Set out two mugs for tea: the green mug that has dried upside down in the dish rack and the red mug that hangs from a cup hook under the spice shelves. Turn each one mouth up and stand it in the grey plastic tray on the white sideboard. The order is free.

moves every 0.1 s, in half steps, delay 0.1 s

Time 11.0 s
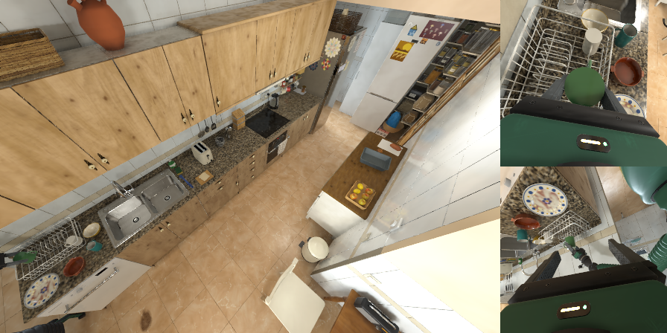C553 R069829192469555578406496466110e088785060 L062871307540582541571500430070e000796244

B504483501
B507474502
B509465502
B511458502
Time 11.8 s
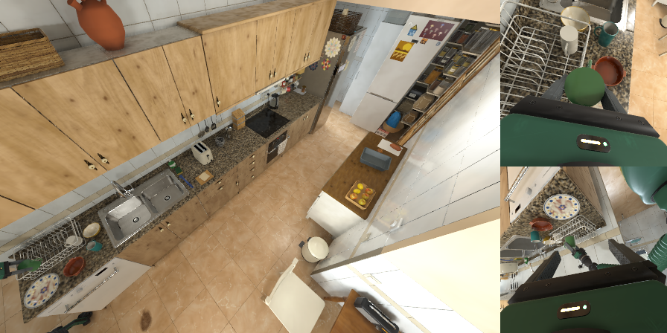C553 R093829177469555578406496465110e113786045 L086871292540582541572500431070e000795227

B517436503
B517435503
B517436503
B517438503
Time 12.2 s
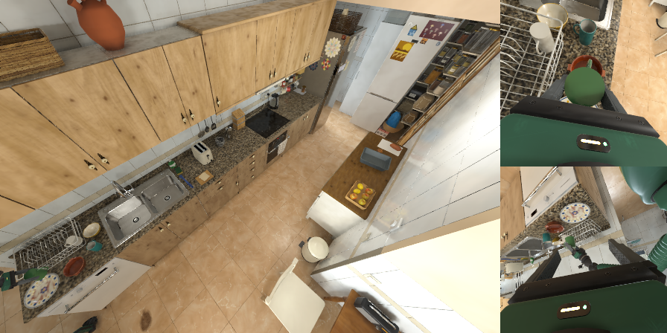C553 R118829162468555577407496464110e139786031 L109871277539582542573500431070e016795212

B516440503
B515444503
B513450503
B512456502
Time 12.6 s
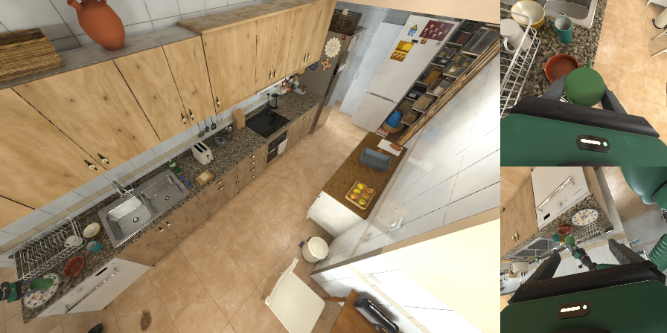C553 R141829148467555577407496463110e164785018 L132871263539582542573500432070e038795197

B510463501
B507471501
B505480501
B503489501
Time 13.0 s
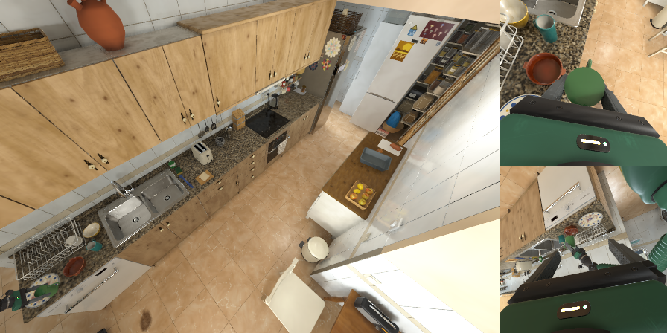C553 R157829139466554577407495463110e179785009 L147870254538582543574501432070e053796188

hold
hold
hold
hold
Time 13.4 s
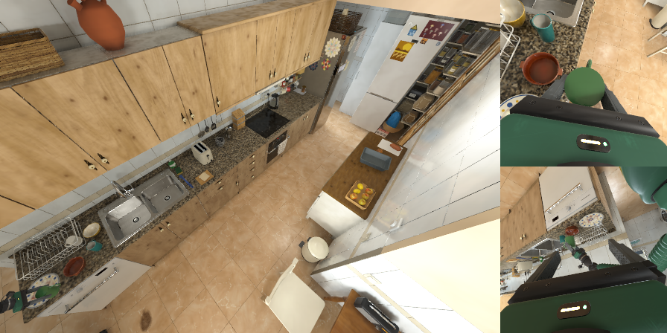C553 R159829138466554577407496462110e182785009 L148870253539582543574500433070e055796187

hold
hold
hold
hold
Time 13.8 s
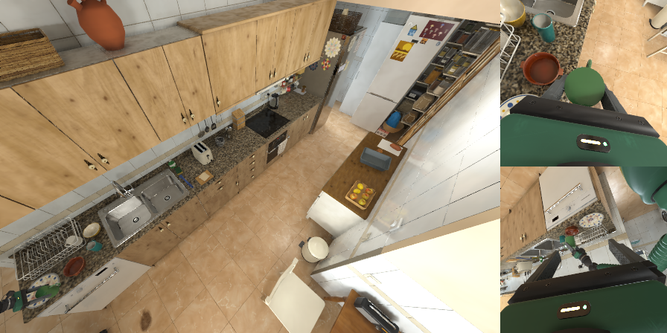C553 R158829138466555577407496462110e182786008 L148871253539582542574500432070e055795187

hold
hold
B501500500
B504500500
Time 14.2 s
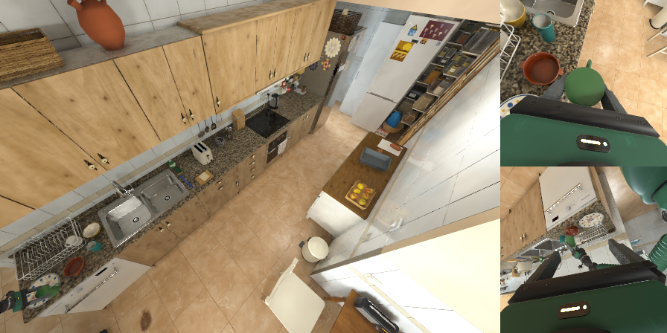C553 R158829138466555577407496462110e182786008 L148871253539582542574500432070e055795187

B507500500
B511499500
B514499500
B517499500
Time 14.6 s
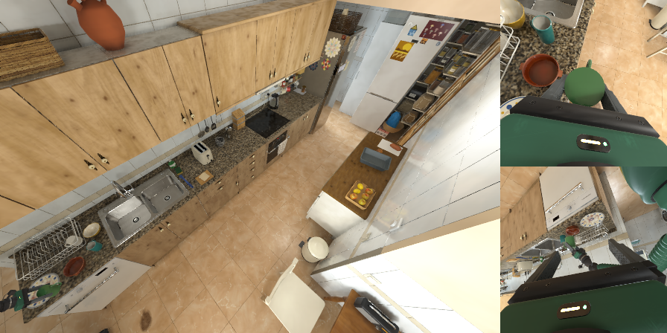C553 R160829140467555577407496462110e184785010 L150870255539582542574500432070e058796189

B520499500
B524499500
B527499500
B530499500
